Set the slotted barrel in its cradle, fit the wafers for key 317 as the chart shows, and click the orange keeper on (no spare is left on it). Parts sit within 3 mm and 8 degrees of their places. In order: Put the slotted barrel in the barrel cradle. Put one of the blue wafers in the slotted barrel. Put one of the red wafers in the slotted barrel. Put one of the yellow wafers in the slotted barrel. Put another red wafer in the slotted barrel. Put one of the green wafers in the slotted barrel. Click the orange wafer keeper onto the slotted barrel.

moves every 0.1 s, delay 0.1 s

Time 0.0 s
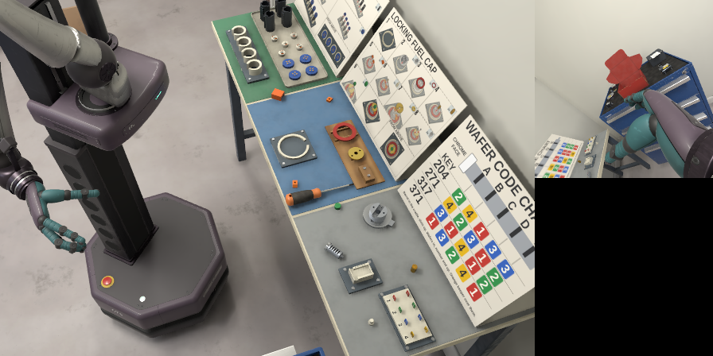C554 R404733395597524494495499400096t515488623i521606624m504606625r487607622l472604602e367641450

hold
Rm500498500
Ri498500500m500481499r500489501l500498501
Ri496500500m500456485r500458494l502476507
Ri495500500m502444462r502436467l506446496
Rm502458456r503448447l507438468
Ri498500500m502481468r502475456l504461454
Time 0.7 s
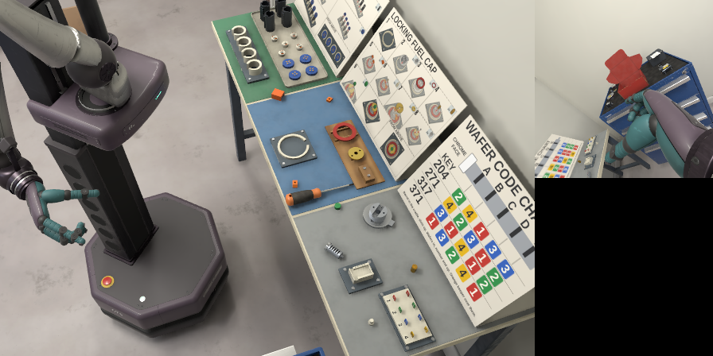C554 R404733395597524494495499400076t515488623i517605624m505553601r488551604l476564606e367641450

Rl502488462
Rm500498493
Rm500500495r500501495l501500494
Rr500500498l500500498 B503498501
Rr500500498 B512492502
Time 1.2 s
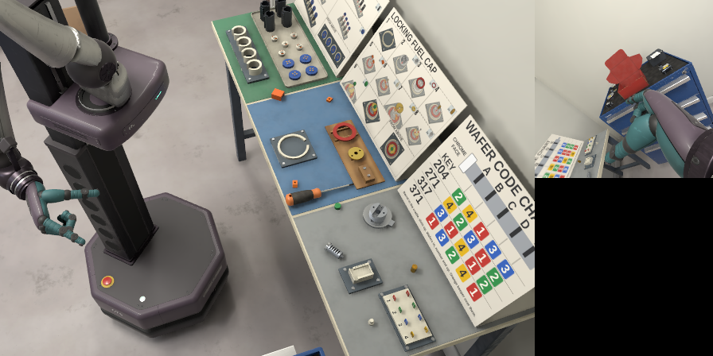C554 R404733395597524494495499400071t515488623i516605624m506543576r490539570l479539561e367641450

R501500499r500500498 B525484504
Rr500500498 B537476506
B545471508
Rr500501499 B550468509
B551467510
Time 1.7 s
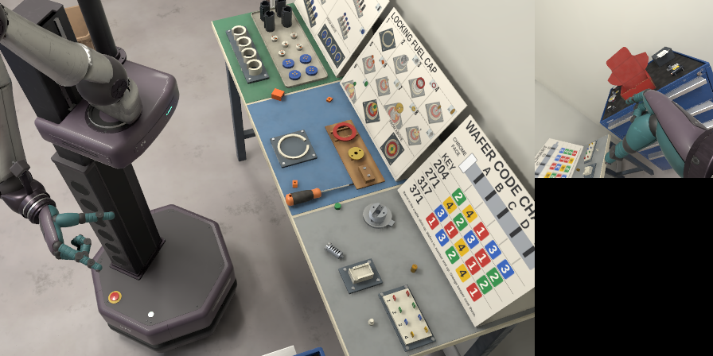C554 R414733381597524496496499400072t515488623i516605624m506544574r490540567l478539560e377641435

B549468509
B544472508
B537477507
B526484505
B513491502
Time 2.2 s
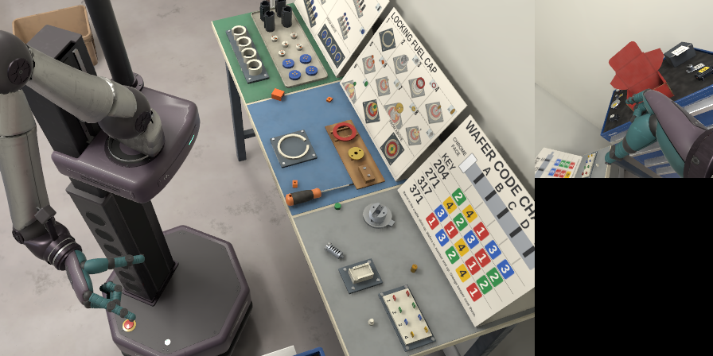C554 R435733355597524500500499400072t515488623i516605624m506544574r490540566l478539560e394641410

hold
hold
hold
hold
hold
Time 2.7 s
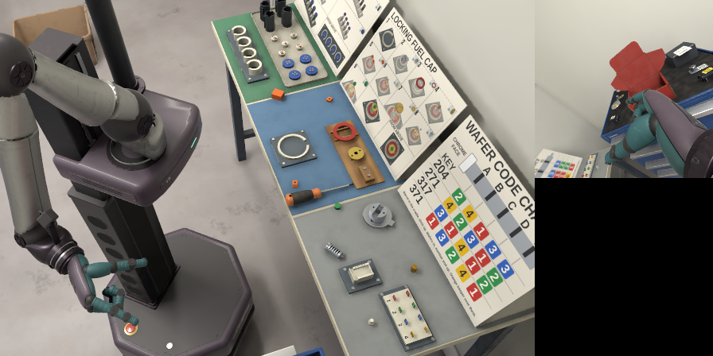C554 R435733354597524500500499400072t515488623i516605624m506544574r490540566l478539560e396641407

hold
hold
R502501501t500501500i500499500
R509508501504499502500t500512501i499489501
R519518501509498504500t500511501
R531529500514496506500t500515501i500485501
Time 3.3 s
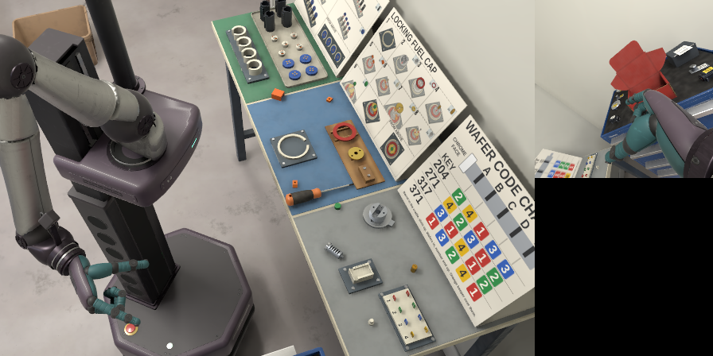C554 R436734354597525500500500400067t515491624i515602625m506544574r490540566l478539560e396641406

R540538500518495508500t500504501i500495501
R545543500520495509500t500509501i500491501m500500498r500500498l501500498
R547544501521495510500t500502500i500498500m501500500r500499500l501500500
R548545503520495512500t500506500i500494500m500500499r500500499l500500499
R548546504519494514500t500508500i500493500m500500497r500500497l500500498
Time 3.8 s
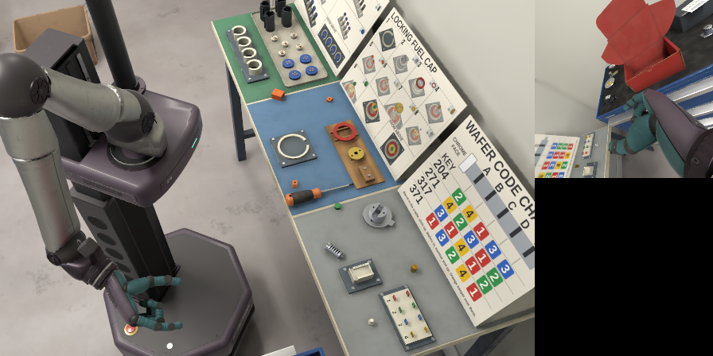C554 R453750354593533515506526404044t515506625i515587626m506544573r490540565l479539559e403644398

R549546507516494515500t500499500i500500499m500500501r500500501l500500501
R550545509514493517500t500498499i500503499
R550544513510493519500r500500502
R549542516507492521500
R547539519504491522500
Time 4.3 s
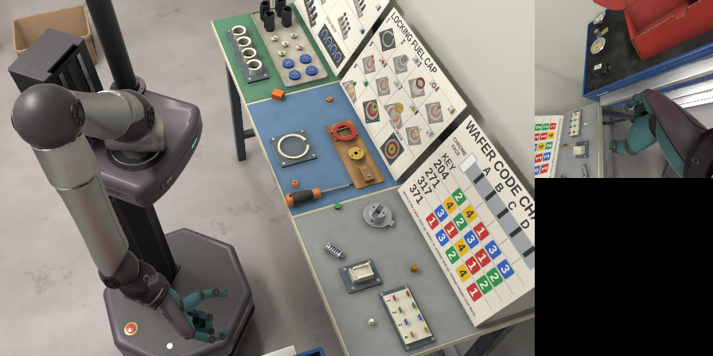C554 R471769357584545531507549413043t515507625i515586625m506544574r490540566l479539560e418650388

R544535520501490522500
R542530521498489521500
R539526522495489521500
R537523523493488520500
R535519523492487519500
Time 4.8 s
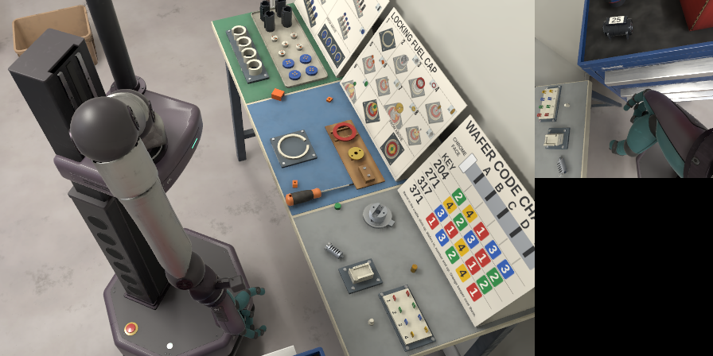C554 R492787366557569544502553415044t515506624i515587625m506544574r490540566l479539560e439655386

R534516523491486517500
R531514523490486516500
R530511523488485516500
R528509523488485515500
R527507523488485514500
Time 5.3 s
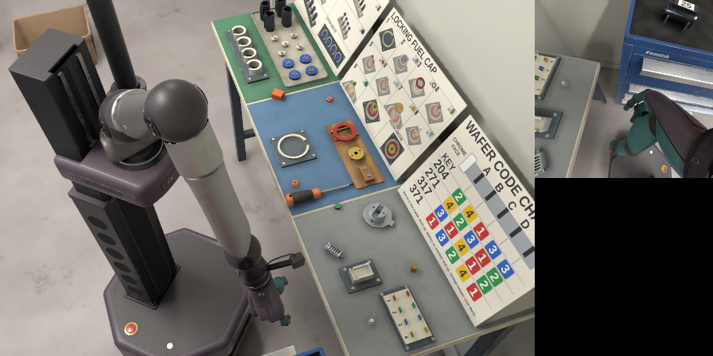C554 R504795375531585543507544410044t515506624i515587625m506544574r490540566l479539560e464657398

R525506524488485514500e540507544
R525504525487485513500e535507543
R524503526487484513500e529507540
R524501526487484513500e523507535
R522500527487484513500e520508533
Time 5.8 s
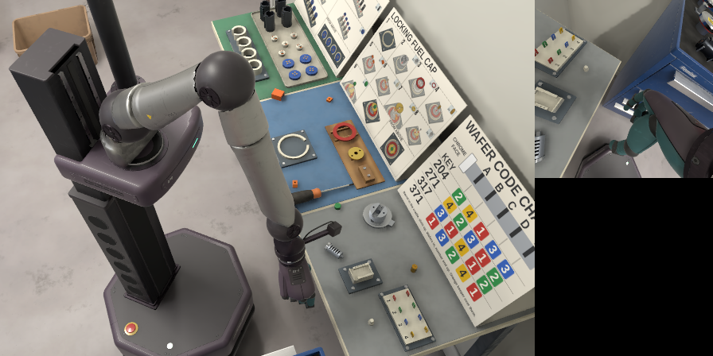C554 R515798384502595531520530407044t515506624i515587625m506544574r490540566l479539560e481659416

R522499528487484512500
R520499528487484512500
R520497528487484511500
R519497528487484511500
R519496529487483511500
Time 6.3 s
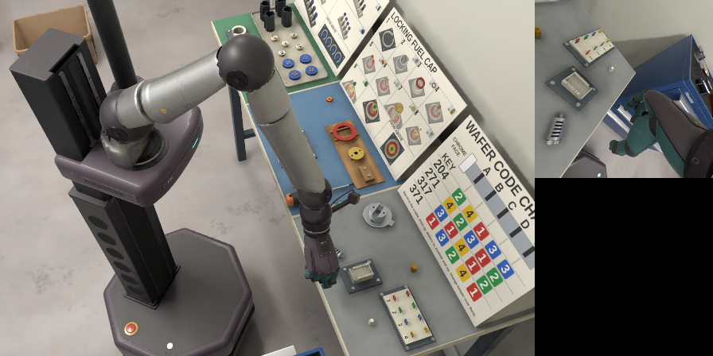C554 R525798396477597507540516410044t515506624i515587625m506544574r490540566l479539560e489662430

R518495530487483511500
R517495530487483511500
R517496529487483511500e511513531
R518498529487483511500e512516531
R517502528487484511500e512519531
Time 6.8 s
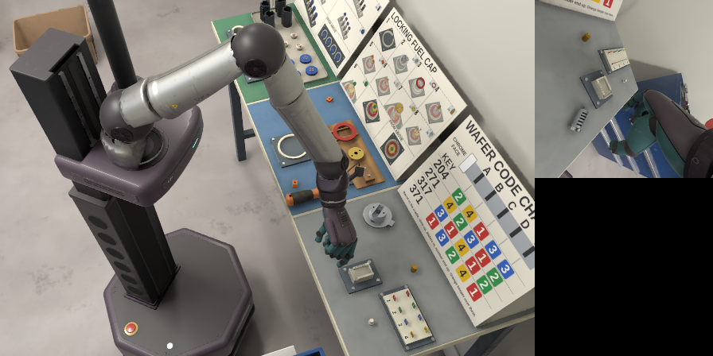C554 R533796408463591480560508421044t515506624i515587625m506544574r490540566l479539560e494667442

R514513525489486509500
R511523520491488508500
R506530512
R503530506497496502500
R500521501499499500500
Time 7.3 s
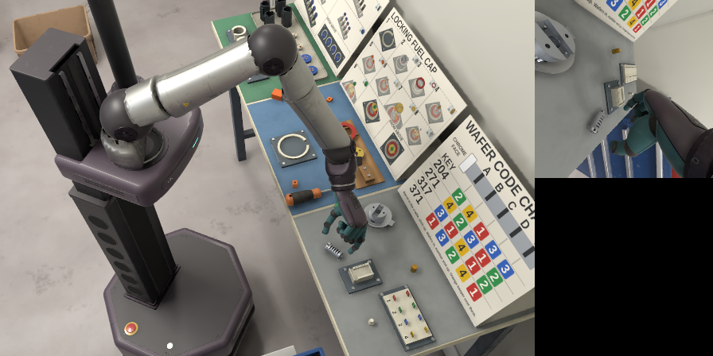C554 R539802417457580459574506433044t515506624i515587625m506544574r490540566l479539560e500678453

R499510500
hold
hold
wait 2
R498499499
hold
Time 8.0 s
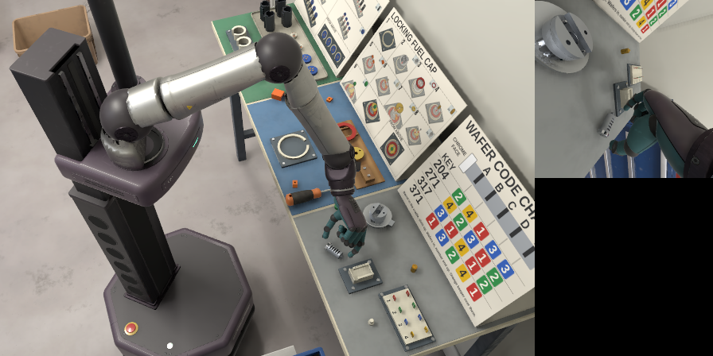C554 R540807418457580458575505434044t515506624i515587625m506544574r490540566l479539560e502683454

R498498499
hold
hold
hold
R497508500t500503500i500497500
R496517499t500502500i500498500
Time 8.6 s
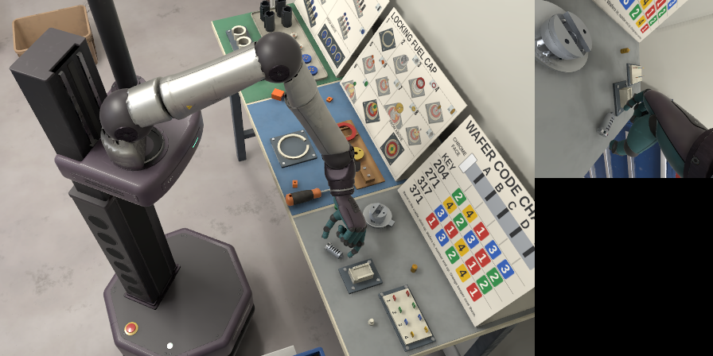C554 R539807418457580458575505434044t515506624i515587625m506544574r490540566l479539560e502682454

R496522499
R497520499
R499513500
R499506500
hold
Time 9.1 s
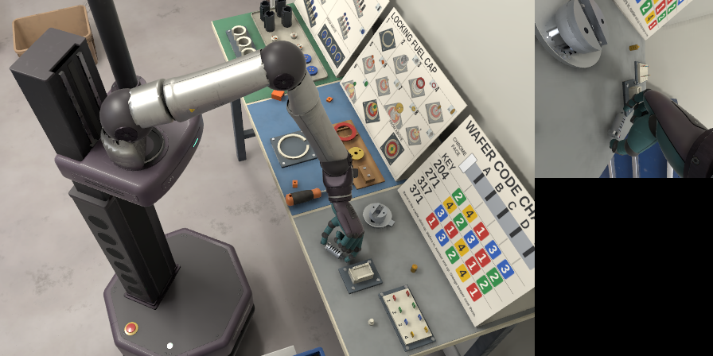C554 R538815417457580458575505434041t515508624i515585625m506544574r490540566l479539560e504688455

Rt500505500i500494500
hold
Rt500505500i500494500
Rt500504500i500495500
Rt500499500i500495500
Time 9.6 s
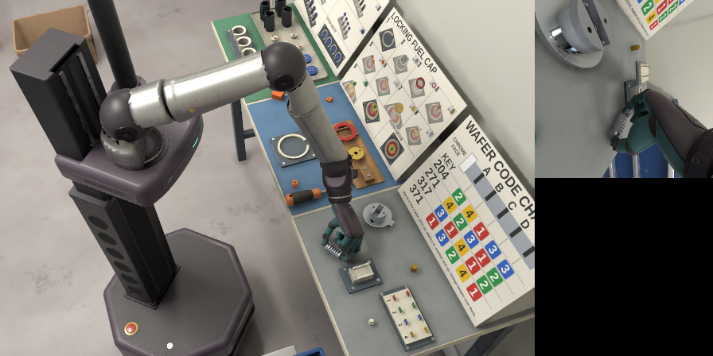C554 R539815418457580458575505434034t515513624i515579625m506544574r490540566l479539560e504689455

Rt500501500i500498500
Rt500506500i501495500m500500498r500500499l500500498
Rt500513499i501492499m500500497r500500497l501500497
Ri501491499m500500497
Rt501513499i501489499m500500497r500500497l501501497
Ri501488499m500500497r500500497
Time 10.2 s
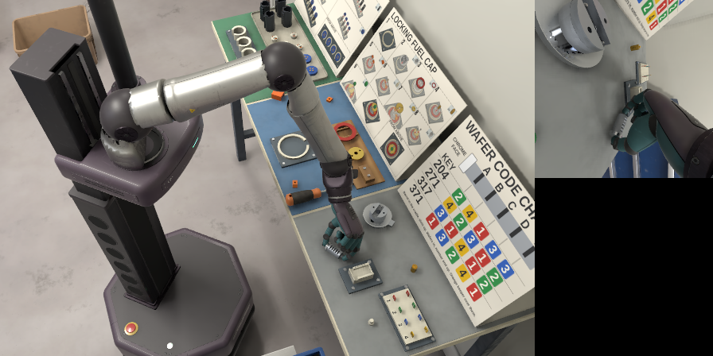C554 R539815418457580458575505434032t515514624i515577625m506544571r490540562l479540556e504689455

Rm500500497l500500498
Rm500500497r500500497l500500498
hold
Rm500500497r500501497l500501498
R498492500
R498484500500499500500m500500497r500501498l500501498e495486503
R499470500500497500500e491475503
R500460499500494500500
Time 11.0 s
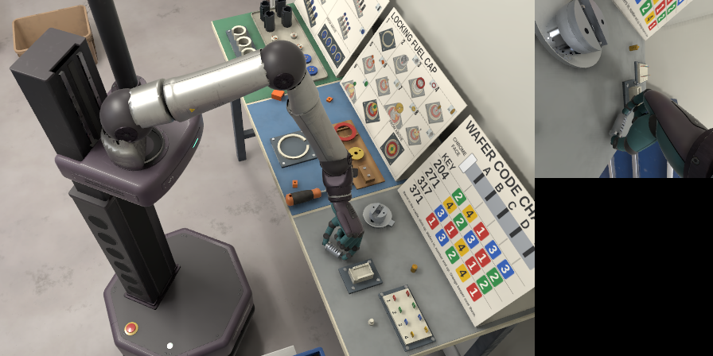C554 R538814418457580458575505434031t515514624i515577626m506544566r490541558l478541553e503687455

R503458496500489500500i501488498m500501498r500501499l500501499
R505464492500483500500
R508476489500479500500
R509487488500477500500r499501499
R509494487500477500500
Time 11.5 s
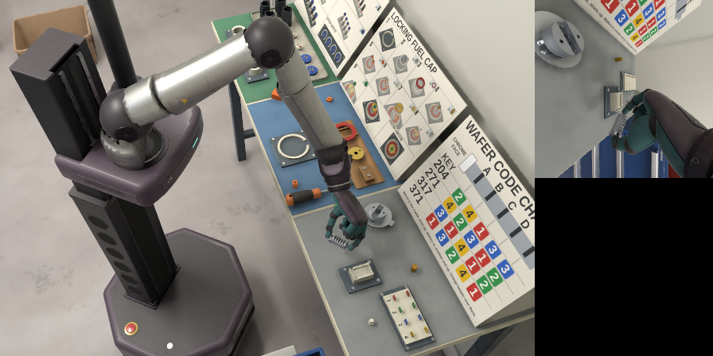C554 R541798415466580450586505449032t516514624i515577625m506545562r490542556l478542551e497673455

R509497487500477500500
R509498486500477500500
R509499486500477500500
R509499486500477500500
R509499486500477500500
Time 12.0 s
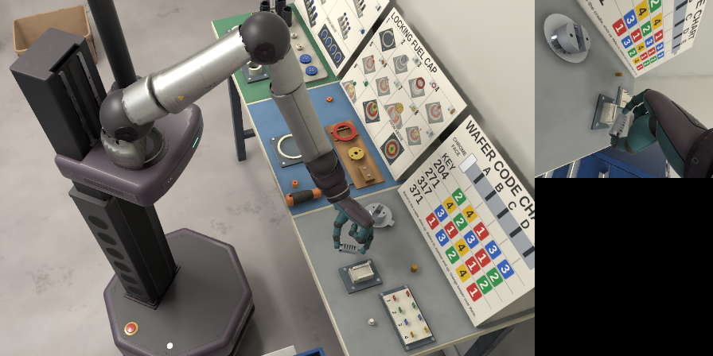C554 R546797409484579441598506482032t516514624i515577625m506545562r490542556l478542551e496670454

R509499486500477499500
R510500486500477499500
R509505487500478499500
R508510488500480500500
R505518492500485500500
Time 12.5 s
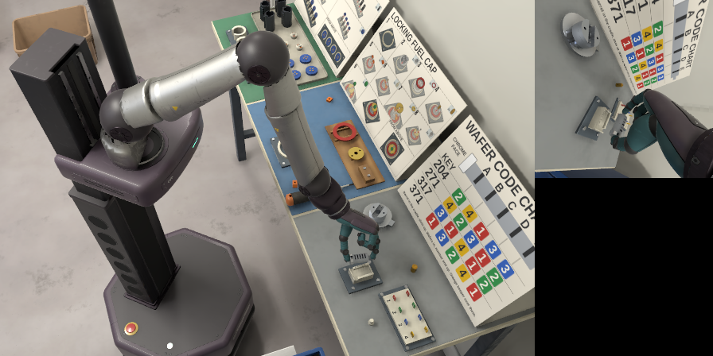C554 R551797403505579439599506515032t516514624i515577625m506545562r490542556l478542551e495669437

R502521496500490499500
R500517499
hold
hold
R499499500501500500500
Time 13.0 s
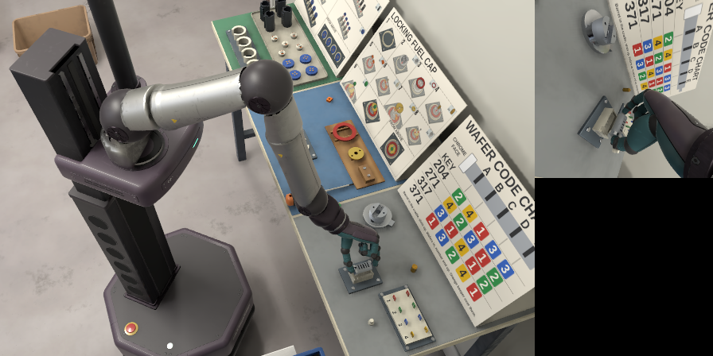C554 R553805401514579440595506529032t516514625i515577625m506545562r490542556l478542551e496675427

hold
hold
R499503499500499500500
R499507499499499499500
R499510499
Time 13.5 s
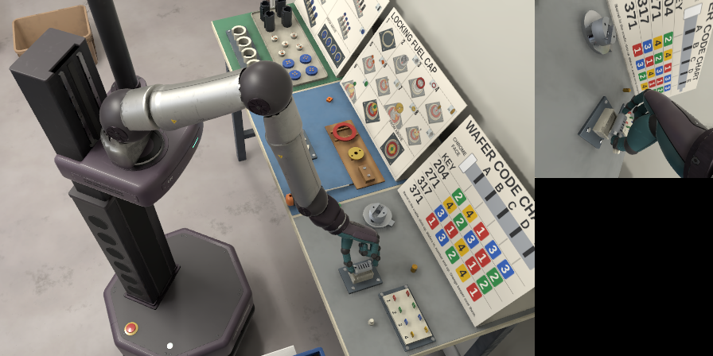C554 R553805401514579441595505530032t516514625i515577625m506545562r490542556l478542551e496676426

R499510500t500509499i501491499r500501500
R499506500t500503500i500497500r500501500
Rt500499500i500501500r500499500
Rt500497500i500503500r500499500
Rt500495500i500505500
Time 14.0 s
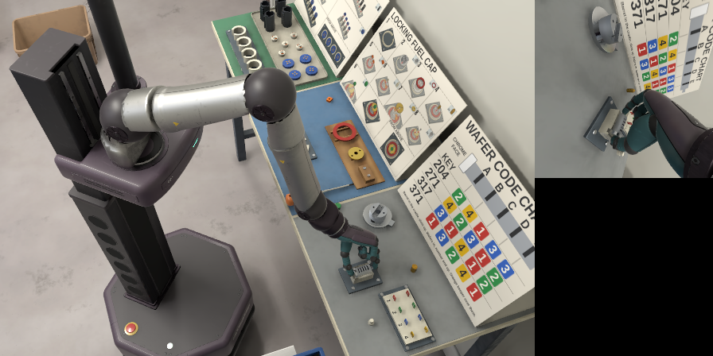C554 R553809401515579440595505530033t516513625i515578626m506545562r490543556l478542551e498679426

Rt500496500
Rt500499500i500503500m500499503r500499502l500499501
Rm500499507r500499506l501498505
Rm500498507l500499503
Rm500499507l501498504
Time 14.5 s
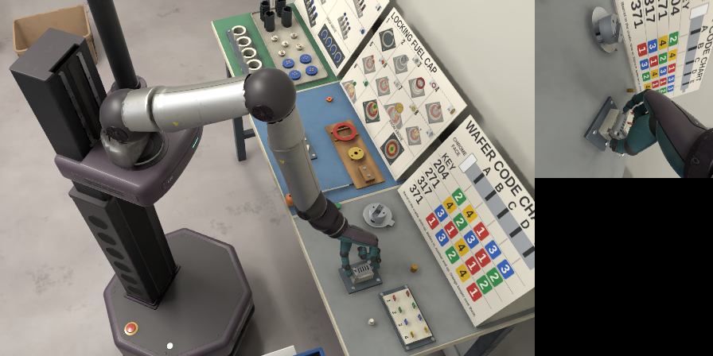C554 R553809401515579440595505530039t515509625i515583626m507544565r490541558l478541553e498679426

Rm500500505r500500502l501498503
Rm500501504r500500502
Rr500500502l500500502
Rr500500502
R499497499r500500503l500501502
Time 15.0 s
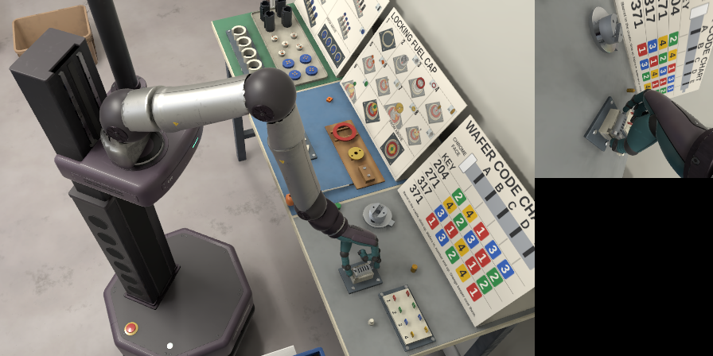C554 R553809401515579440595505530039t516510625i515583626m506544574r490541564l479539558e498679426

R499488499t500504500i501496500r500500501
R500478498i500496500r500500501
R505474490501500498500t500511500i500489500
R512477481502501497500t499511500i499488500
R518487470503501495500t499510500i500487500
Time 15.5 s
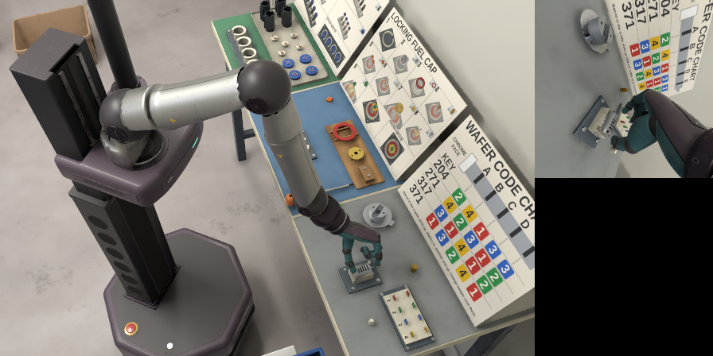C554 R554802400516579441595504530028t516517625i515576626m506544574r490541566l478539559e495674426

R522495465503502494500t499510500i500488500
R523500462503502493500t500510500i500493500
R524501462503502493500t500501499i500497499
R524501462503501493500t501506498i501492498m500500499r500500499l500500499
R524501462503501493500t500501499i500497499m500500501r500499500l501500500
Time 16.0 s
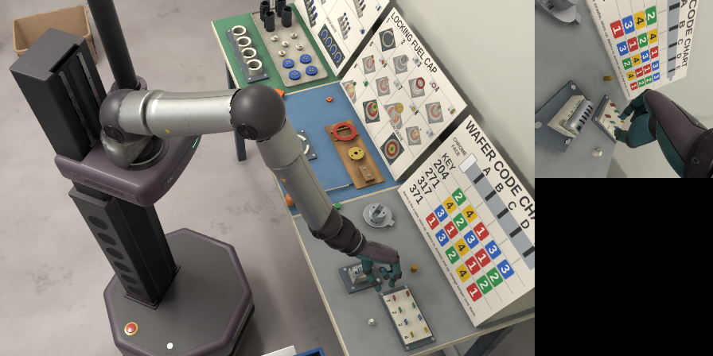C554 R565800385521580444596494528010t515528624i515562625m507544574r490541566l478539559e493678414

R523502462503501493500t501506499i501494499m500500499r500500499l500500499
R523504463503502493500t501508499i501493498m500500497r500500497l500500497
R517514471503501495500t501509498i502492497l501500497e494532471
R511523481502501496500t499499501i499506501m500500502r500500502l500500501e498535478
R505526491m500500502r500500502l500500502e500531486
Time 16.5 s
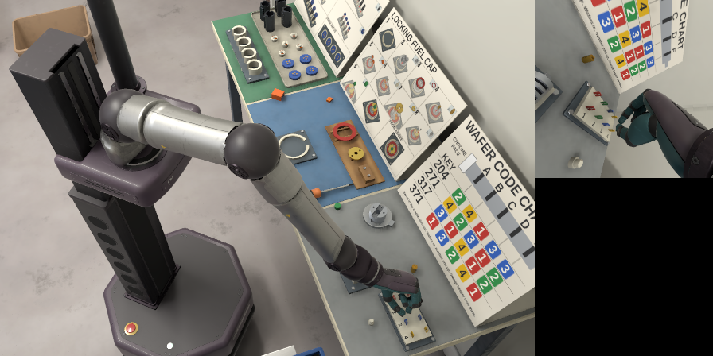C554 R575804370527580447596485525000t516538622i517552622m507544571r490540563l479539556e490688401

R502522497r500500502
R500513500m500500501r500500501l500500501
R499506500i500501501
hold
hold
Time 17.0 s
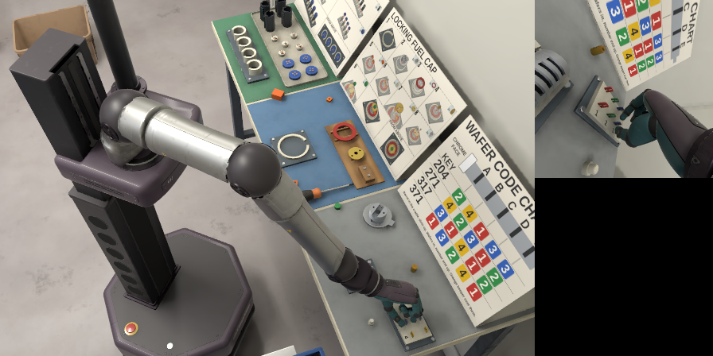C554 R576811368528580447595483525005t515533624i516562625m507544574r490540566l478539559e490697397

hold
Rt500504500i500494500
hold
Rt500504500i500494499
Rt500504500i501493499
hold
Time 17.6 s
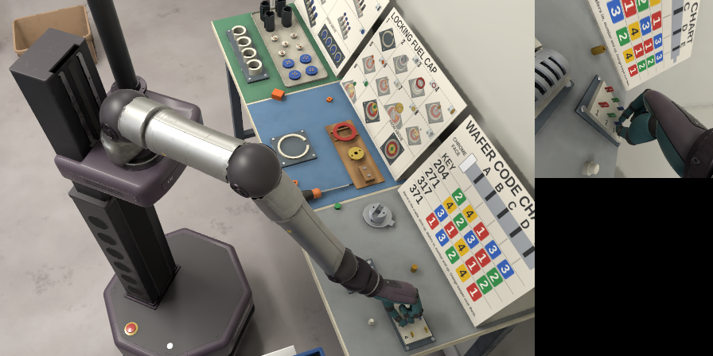C554 R576811368528580447595483525000t515537624i516555625m507544574r490540566l478539559e490698397

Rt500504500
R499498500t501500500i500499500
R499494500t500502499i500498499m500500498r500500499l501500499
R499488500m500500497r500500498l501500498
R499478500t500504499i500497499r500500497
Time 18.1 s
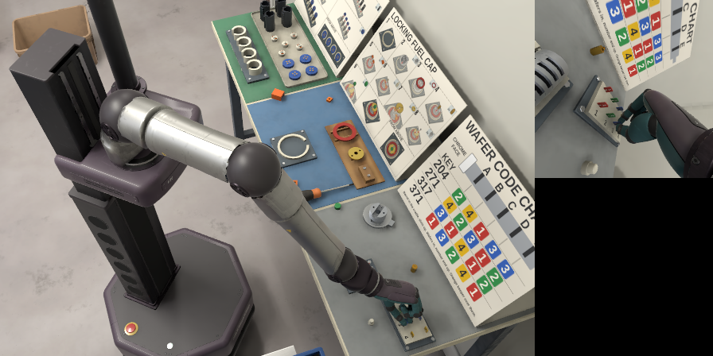C554 R576811368528580447595483525000t515538624i516553626m507544574r490540566l478539559e490697397

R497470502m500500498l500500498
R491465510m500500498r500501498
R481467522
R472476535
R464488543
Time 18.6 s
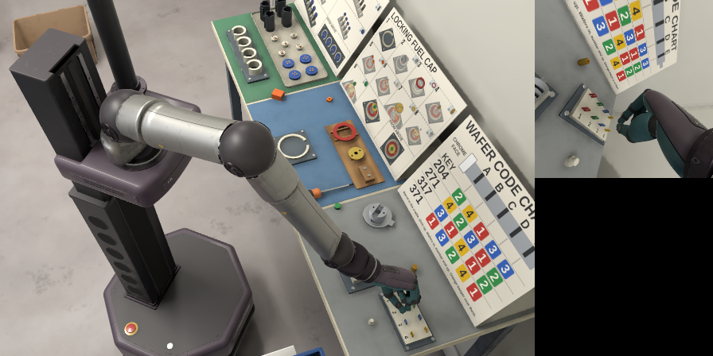C554 R573799371528580447595483525000t515540624i517552625m507544570r490541562l479539557e488685400

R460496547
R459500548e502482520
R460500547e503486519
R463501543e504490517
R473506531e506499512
